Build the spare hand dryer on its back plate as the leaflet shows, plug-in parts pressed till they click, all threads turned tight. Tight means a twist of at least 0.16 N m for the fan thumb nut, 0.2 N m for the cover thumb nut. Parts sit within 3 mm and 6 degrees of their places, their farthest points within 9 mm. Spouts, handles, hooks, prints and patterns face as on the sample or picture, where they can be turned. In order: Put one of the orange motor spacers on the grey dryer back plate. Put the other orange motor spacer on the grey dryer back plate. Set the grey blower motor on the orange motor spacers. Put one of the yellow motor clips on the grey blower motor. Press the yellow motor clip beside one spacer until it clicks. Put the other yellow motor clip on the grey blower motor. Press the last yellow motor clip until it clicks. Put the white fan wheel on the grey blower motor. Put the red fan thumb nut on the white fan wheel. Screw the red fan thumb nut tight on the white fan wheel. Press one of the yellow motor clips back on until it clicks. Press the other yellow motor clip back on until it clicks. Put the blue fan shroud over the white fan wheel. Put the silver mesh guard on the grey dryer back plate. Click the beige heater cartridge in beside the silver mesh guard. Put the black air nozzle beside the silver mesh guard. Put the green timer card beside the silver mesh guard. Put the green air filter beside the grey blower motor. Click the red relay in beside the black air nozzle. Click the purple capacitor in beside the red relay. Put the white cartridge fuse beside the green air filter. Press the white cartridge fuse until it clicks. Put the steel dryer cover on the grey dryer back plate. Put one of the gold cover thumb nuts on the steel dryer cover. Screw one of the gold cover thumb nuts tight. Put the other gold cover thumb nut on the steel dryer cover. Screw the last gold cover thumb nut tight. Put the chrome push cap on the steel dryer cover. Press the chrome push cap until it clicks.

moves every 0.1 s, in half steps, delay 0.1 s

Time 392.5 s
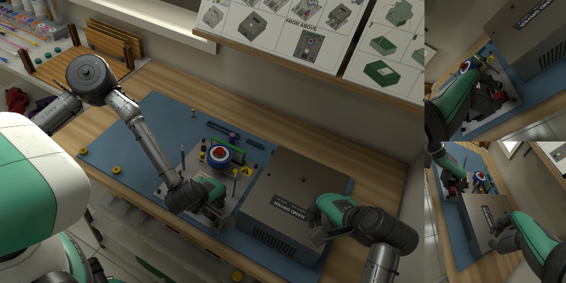C549 R568664326500600500484500599011t515534625i524560626m506560625r490540566l479539559e531635235 L511695355500600502446501416024t514473624i523434625m506433625r490457556l478458551e441616389

Lt501502500i500499500m500499500r500503503l500501504
Lr500502506l500501503
Lr500501504l501502506
Lr500500503l500500503
Li500499500r500500502l500500503
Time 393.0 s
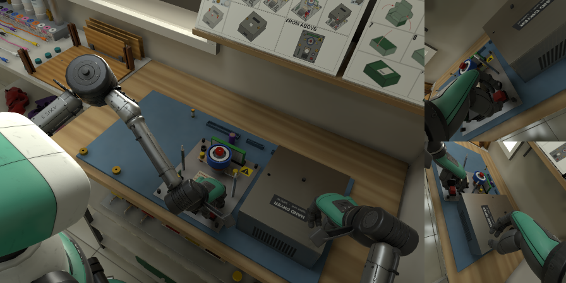C549 R568664326500600500484500599011t515534625i524560626m506560625r490540566l479539559e531635235 L511695355499600502446501416027t514475624i523433625m506433625r490460561l478461556e441616389

Lr500500502l500500502
L500498500t501503500i501496500m500496500r500500502l501501502
L500486500r500500502l501500501
L500470500r500500502l501500501e492480497
L500442503r500500502
L500420508
